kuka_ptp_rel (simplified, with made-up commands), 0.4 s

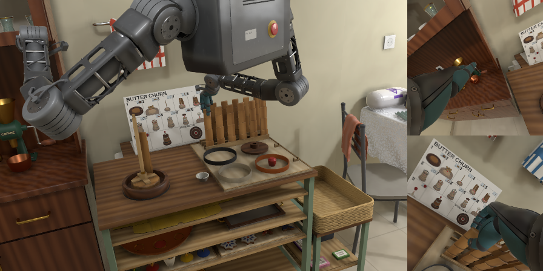R joints -15 13 0 113 -12 -65 39, 450 -343 205, 6 -3 -100, 86 -51 7, 24, tips 15 27 124, 23 66 125, 6 66 125, -10 40 66. L joints 22 52 -11 113 51 -80 16, 543 339 458, 0 -1 -100, -98 17 0, 28, tips 55 -104 74, 26 -143 97, 4 -150 106, -17 -142 101. Torso joints 637. Base. Camera -644 834 749, 64 -67 -38, -74 -66 -8

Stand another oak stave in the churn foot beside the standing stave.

R: GRIP(11.5)
R: SET_thumb({thumb_x 0.0, thumb_y 6.4, thumb_z 0.2})
R: SET_index({index_x 0.1, index_y -7.3, index_z 0.1})
R: SET_middle({middle_x 0.0, middle_y -7.4, middle_z 0.1})
